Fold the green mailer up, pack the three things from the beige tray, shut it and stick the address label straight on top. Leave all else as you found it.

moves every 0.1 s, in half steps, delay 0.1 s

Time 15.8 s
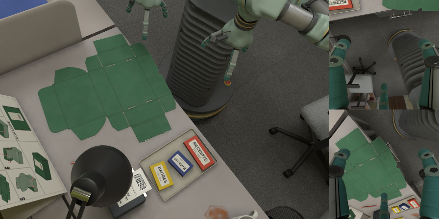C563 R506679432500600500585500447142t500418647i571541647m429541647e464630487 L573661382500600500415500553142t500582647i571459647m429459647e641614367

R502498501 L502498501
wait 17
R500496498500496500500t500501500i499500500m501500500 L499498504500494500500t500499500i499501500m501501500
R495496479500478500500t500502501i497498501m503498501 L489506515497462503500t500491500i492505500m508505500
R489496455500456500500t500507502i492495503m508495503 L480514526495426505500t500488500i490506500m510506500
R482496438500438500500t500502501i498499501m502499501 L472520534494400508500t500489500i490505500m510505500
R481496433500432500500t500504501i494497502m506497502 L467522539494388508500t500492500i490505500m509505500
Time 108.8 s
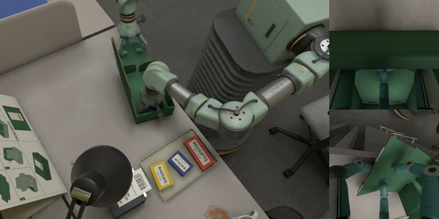C563 R493723428510596473532471410044t500470633i526515633m474515633e517663507 L515729366497600504435502424001t500509626i507496626m493496627e572656321

R523388438
R531394418
R535408402
R538428389
R541452384t500501499
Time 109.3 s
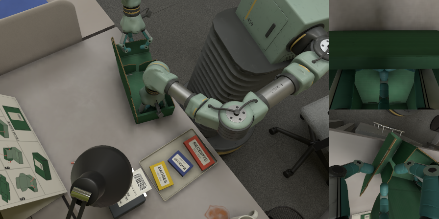C563 R497702415510596473532471410044t500469633i526515633m474515633e513654497 L515729366497600504435502424001t500509626i507496626m493496627e571656321

R544480379
R541504386
R536522406
R526530433t500501500
R515524463498500500500
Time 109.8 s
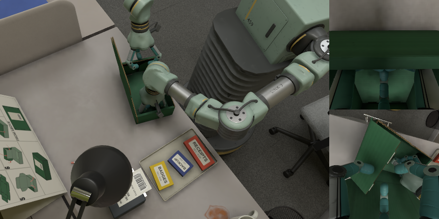C563 R506698392510596473533471410044t500470632i526515633m474515633e510652476 L515729366497600504435502424001t500509626i507496626m493496627e571656321

hold
hold
hold
R493468520498498500500t500499500i501501500m499501500
R485438545499494502500t500498501m498501500
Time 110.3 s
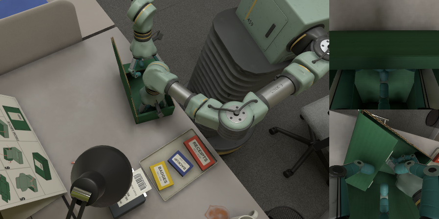C563 R508701387510596472533471410044t500470632i526515633m474515633e510654472 L515729366497600504435502424001t500509626i507496626m493496627e571656321

R479428569493482506500i501501500
R479442578490472511500t500498501
R481464579487464514500
R482476577487460516500t500499500
R484484574487460516500
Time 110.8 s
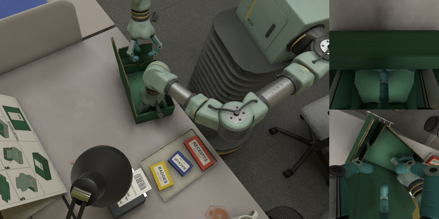C563 R504690400509595469546468417048t500468633i527516633m473516633e510648486 L515729366497600504435502424001t500509626i507496626m493496627e571656321

R485486572488460518500t500500499
R489492571486460518500t500501500
R491496568486460518500
R495500567486462518500
R496502565487462520500
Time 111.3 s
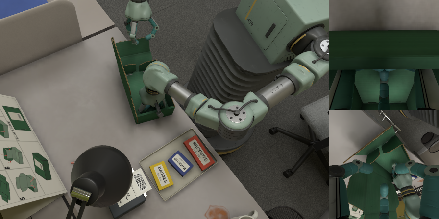C563 R501688415508592462571468438047t500468633i527516633m473516633e514648503 L515729366497600504435502424001t500509626i507496626m493496627e571656321

R496504565487462520500
R498504565487462520500
R498506565487462522500
R498506565487464522500
R497518563489464521500
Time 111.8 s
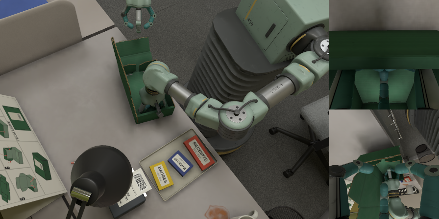C563 R500689429506589454589475463047t500468633i527516633m473516633e521650519 L515729366497600504435502424001t500509626i507496626m493496627e572656321

R498536558489466521500
R498568542492474517500
R502598522495484512500
R503618505
R506618490e505544497
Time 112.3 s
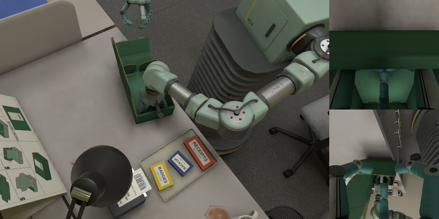C563 R499698439505586449598485485047t500468633i527516633m473516633e529654531 L515729366497600504435502424001t500509626i507496626m493496627e572656321

R517576452496500499500e487534474
R530528416493500498500e471528452
R537486396
R538470397
R532466407
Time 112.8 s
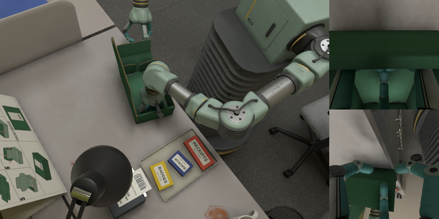C563 R503712429506584446598485487047t500468633i527516633m473516633e527661525 L515729366497600504435502424001t500509626i507496626m493496627e572656321

R531470418
R525480430
R522490439
R518500450502500501500m499501500
R515510461507500502500
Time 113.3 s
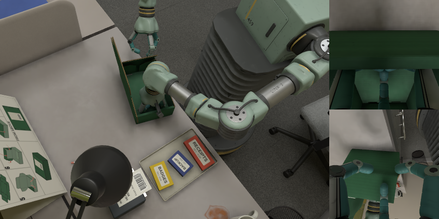C563 R509707413505584446598485486047t500468633i527516633m473516633e520662513 L515729366497600504435502424001t500509626i507496626m493496627e571656321

R511518472514500505500
R507524480520500507500
R505526486527502510500m498502502
R503528489534502512500m497502503
R502526493538504513500
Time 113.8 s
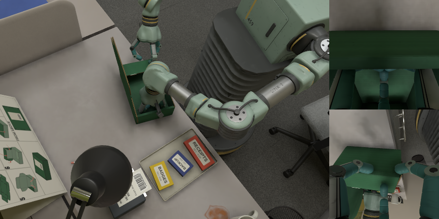C563 R511711407502589454598490485046t500468633i527516633m474515631e516662503 L515729366497600504435502424001t500509626i507496626m493496627e571656321

R502524493541504514500i499500500m498501502
R501522498540504512500t500502500i496498499m503498500
R500522498538502513500t500503499i495497498m506497499
R500522498535504516500
R500522498532504521500t500501500i500500501m498501501
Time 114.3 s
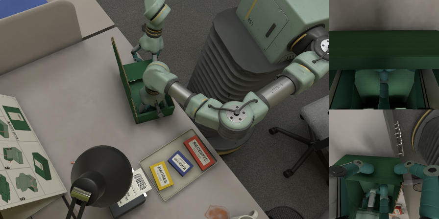C563 R511716407493598479598503482043t500470633i525514632m474515631e511656489 L515729366497600504435502424001t500509626i507496626m493496627e571656321

R500522500522504521500m499501502
R500522500509502520500t500501501i499500502
R500520502499500519500t500505498i495498498m506497498
R499516504496500516500t500505498
R499512504497500511500
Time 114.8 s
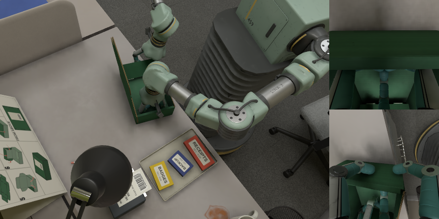C563 R511720407479597492596519482040t500472633i524513633m474515632e510653480 L515729366497600504435502424001t500509626i507496626m493496627e571656321

R499504504t500504499i496499498m505497498
R499500504i496498499m505497499
R499496504t500503499i496498499m506497498
R499494504t500504499i496498498m507496497
R497492505t500504499i495497498m508496496
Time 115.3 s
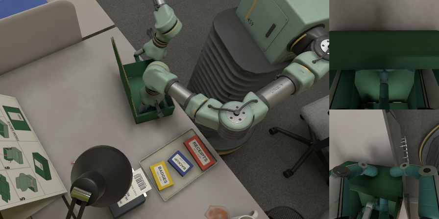C563 R510721408474596491595524481029t500478630i518510630m478512631e510654481 L515729366497600504435502424001t500509626i507496626m493496627e571656321

R497490505t500504499i495497498m509495496
R499490504t500504499i495497498m510494495
R499488502t500504499i495498498m511494495
R499490502t500505499i494498498m512493494
R499490502t500505498i494498498m513493493
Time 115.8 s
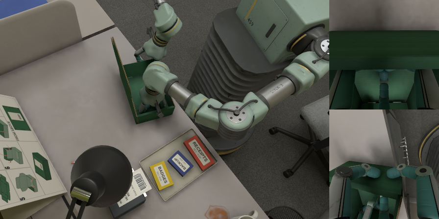C563 R510720408474596491595524481021t500483629i513507628m480512632e510653481 L515729366497600505435502424001t500509626i507496626m493496627e571656321

Rt500506498i493497497m514492492
Rt500506497i492497496m516491490
Rt500507497i492497496m517490489
Rt500507496i492498496m518488488
Rt500508496i492499496m519488487
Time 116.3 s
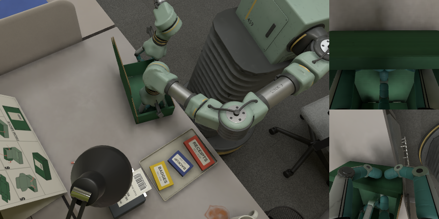C563 R510719409474596491595524481015t500487630i510503628m481512633e510653482 L515729366497600504435502424001t500509626i507496626m493496627e571656321

Rt500508495i492499496m519487486
Ri491499496m520487485
Rt500508494i491500495m520486484
Ri491500495m521486483
Rt500509493i490500494m521486481
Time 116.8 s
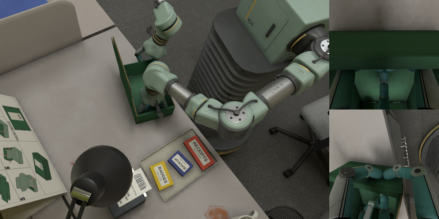C563 R510719409474596491595524481012t500488630i508502628m482511634e510653482 L515729366497600504435502424001t500509626i507496626m493496627e571656321

Rm521485481
Ri489500493m522485480 L508524500t500504506
R501502498t500509493m522484479 L508504500t500505506i505497506m495497505
R501508498i488500493 L508476500t500503507i503498507m498499506
R502514500 L508436500t500501506i502499506
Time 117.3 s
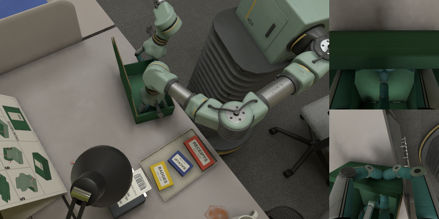C563 R510719409474596491595524481011t500489630i508502627m482511633e510653482 L515728366498600504435502424001t500509627i508496626m493496627e571656321

R504518499i489501495e500506494 L504400501t500499504i499500504m501501503
R504520501 L496378516502500501500t500496501i496502501m504502501
R504522501 L486384535504500501500t500495500i496502500m504502500
R504522501 L469416566507500502500t500495500i495503500m504502500
Rt500507497i490502496m520486483 L455448590509500502500t500496497i495503496m505503496
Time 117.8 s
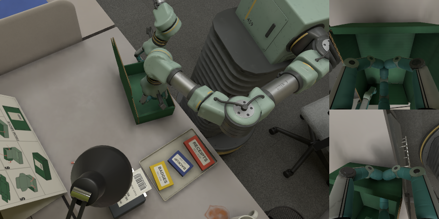C563 R509721409474596490595524481008t500490627i507501626m484509631e510653482 L515711368498600506435503424001t500508633i508496633m493496633e571644321

L447472608509500504500t500490492i487508488m514508488
L445480615511500503500t500484487i480512480m520512480
L445484617511500503500t500487490i483509485m517510485
L446490613511500503500t500492495i489506492m510507492
L455508592509500504500t500497498i495502497m505503497
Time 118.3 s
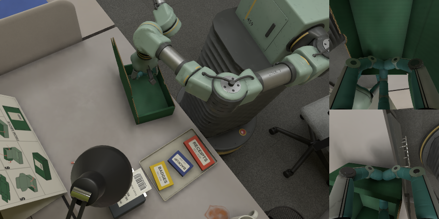C563 R509721409474596490595524481007t500490627i507501627m484508629e510653482 L504703389496599512435507424000t500506632i506497632m495496632e561642337

L469526566t500499498i497500498m502502498
L484528535i497500498
Lt500498498
Ri490503495m519488486
hold
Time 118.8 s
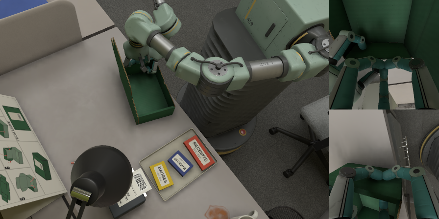C563 R510721409474596490595524481007t500490627i507501627m484507629e510653482 L497707403495599516435509424000t500508633i507497632m494496633e556646350

hold
hold
L501510496500498502500
L500520494500496502500
R504516499 L500528494
R504518499 L501528496500496500500
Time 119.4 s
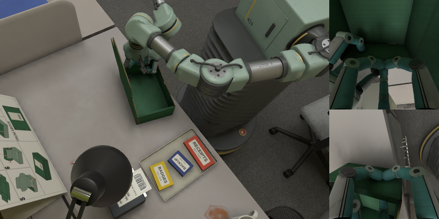C563 R509721409474596490595524481006t500490627i507501627m485507629e510653482 L497709403494598516436509424000t500508633i507497632m494496633e556647350

R504520499 L503528497t500495497i494503496m506504495
Rt500505498i494499496m515491490 L503534497t500490493i486508489m514509488
R504516499t500502499i497501499m506497497 L503540497t500485490i480511483m520512481
R504512499t500499500i501500500m500501500 L503542497t500485490i480511483
Rt500498500i502501500m499501500 L504540499i480511484
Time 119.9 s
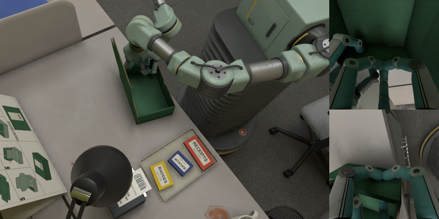C563 R510722409474596490595524481007t500489627i507501627m484507630e510654482 L497711402493598516437508423000t500506630i506496630m495496631e557648349

Ri502502500 Li480512484
Rm499501500 Lm520513483
hold
Rm500501500
Ri500501501m502499500
Rt500489502i512508503m495503501 L504522501t500487492i481511486m518511485
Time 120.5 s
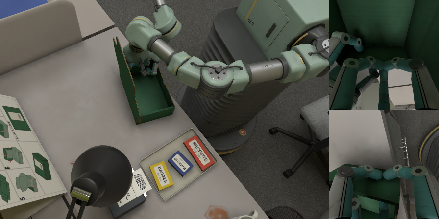C563 R510723409474596491595524481011t500487627i509502626m483508629e510655481 L497711402493598517437508423000t500505630i506496630m495496631e557649349

Rt500481506i519514505m492506502 L502496501t500494497i489507494m510507493
R498496500500498500500t500482506m492506503 L506470499500496498500t500506501i502499501m497499500
R498492500500496500500t500492503i509506503m495504502 L508442492499488496500t500510502i507496502m492496502
R500486500i502502501m497502501 L515432480499478496500
R502484501i500500501 L521448470497468495500m495497501
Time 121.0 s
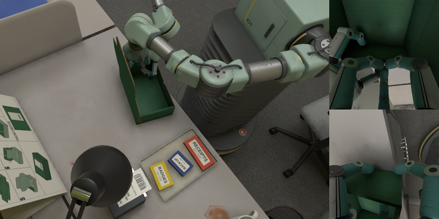C563 R509723409475596490596523482044t500469633i526515632m476514632e510654482 L497706401494599516440509420007t500512632i510494632m490494632e557646349

R502486501 L527474462496462493500m498499500
L526490456496458491500
L524494457496456491500t500508500i507496500m493496500
L524496457496456491500t500516500i514492500m486492500
R502480500501500498500 L525494459494456493500t500518505i520489509m480489509
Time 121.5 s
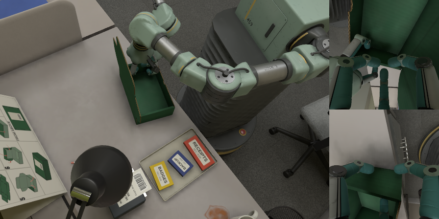C563 R509722409475596490596523483044t500470633i526515632m474515632e510653482 L502701393496599511466509407022t500520633i516491633m484491632e559642342

R502448500502500493500 L526496456494456493500t500521513i518490512m482490512
R502418500505500488500 L526494456494456493500t500517513
R502404501506500484500 L526496456494456493500i508495506m491495506e513508472
R488412518502498483500t500496503i507504507m493504507 L526496458495456495500t500504502m495497503
R460430545493498481500t500490511i510506513m487507514 L525498459495456495500i504497502
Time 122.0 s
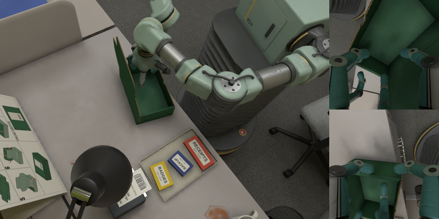C563 R509709409481598493597517484044t500470633i526515633m474515633e510646482 L507701384498600506497506400073t500546647i538479645m462478645e562641336

R434450575484498479500t500486513i509505511 L525496459493456496500
R420460591478498479500i508505507m492505507 L525496459493456496500
R414466592476498477500 L524506463493458496500i500499500
R410468583476498477500 L520524466495466497500i499500500
R403474556474498478500 L514532476498476499500
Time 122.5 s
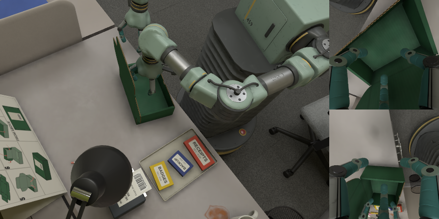C563 R495699424497598481599500484075t500455647i540523646m460523647e513643502 L511701376500600501529501404076t500546646i540477647m460477646e565642329

R392482515472496478500t500499500 L509526485
R390492481472496478500
R391498462472496480500
R408500462477498483500
R442498474483500490500
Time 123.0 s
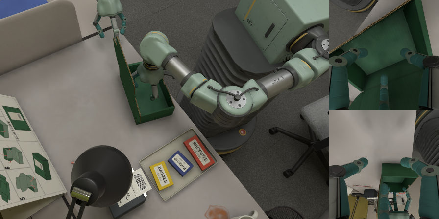C563 R473697424514592462597481489076t500454647i540523646m460523647e513646501 L512705373500600500536500407076t500546646i540477647m460477646e566645327

R474498488
hold
hold
hold
R505498488 L501540498
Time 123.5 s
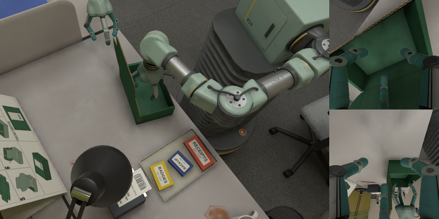C563 R468697422517589457597477490076t500454647i540523646m460523647e511647494 L513705374500600500536500407076t500546646i540477647m460477646e566645327

R509496477502502501500 L501580496
R514496467 L501602498
R518496466 L500590498
R515496478500500500500 L500568500
R512496489 L502548500
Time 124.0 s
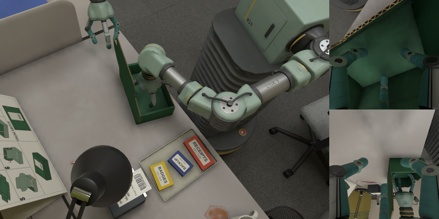C563 R469697417516589458597477489076t500454647i540523646m460523647e511647492 L512721373500600501536500407076t500546646i540477647m460477646e567654328

R515496492 L504534499
R524498490 L503532497
R539500498 L503534497i500499501
R551502507 Lt500499501m500499501
R563502513
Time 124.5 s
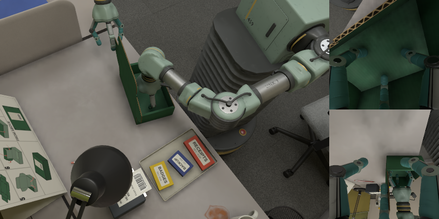C563 R474697416516589458597477489076t500454647i540523646m460523647e511648492 L512723373499600500536501407076t500547646i540478645m460478646e567657329

R570504507
R570504492500500502500 Lt500498501i500498502
R564504475499500504500 Lm500498502
R554500459497502511500m501504500
R542498448494502516500m501505500 L505534497500502500500
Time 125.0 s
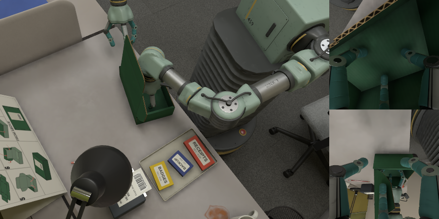C563 R487698416514589457597479488075t500454647i540523646m460520647e513650501 L512723373500600500536500407076t500547646i540478646m460478646e566657329

R528496439490504525500m501506500 Li499497503
R512496435488506532500m499506500 Lt500497501
R498494435485508537500m498505500 Lm500497502
R487494439483510539500
R479496450485510537500m496502500
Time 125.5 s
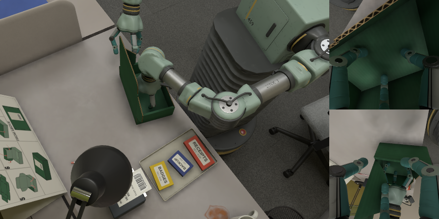C563 R491697404494586450599498485075t500454647i540523646m463525646e513653500 L512723373500600501536501407076t500546647i540478647m460478647e566657329

R473498459488508532500 Li500497502
R469498469491506523500m495501501 Lt500497500
R469498475m495500501 Li500496502
R475498484498502507500m494500501 Lm500497501
Rm495498500
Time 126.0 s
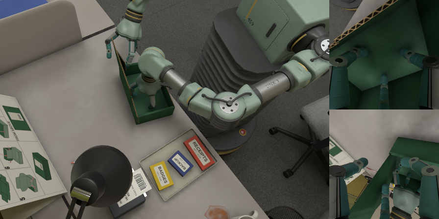C563 R485697396477580444597514480076t500454647i540523646m462526647e513656498 L512723373499600501536501407076t500546647i540477647m460477647e566657329

Lm499497501
Rm496496500
Rm497496500
Rm497496500 Lt500497500
Rm498496500 Li500496501m499496500
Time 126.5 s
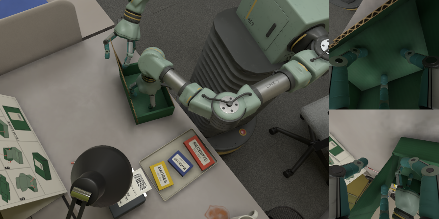C563 R484697396476579444597515480078t500454647i540523646m458525647e513656497 L512723373499600501536501407076t500546647i540477647m460477647e567657329

R511500510502498491500m499496500
R528498528507496480500
R535498541511494470500m501497500 L504534499
R527498543514492467500 Lt500498500
R514500538512492468500m502498500 L504518499t500501500i502496502m497496501
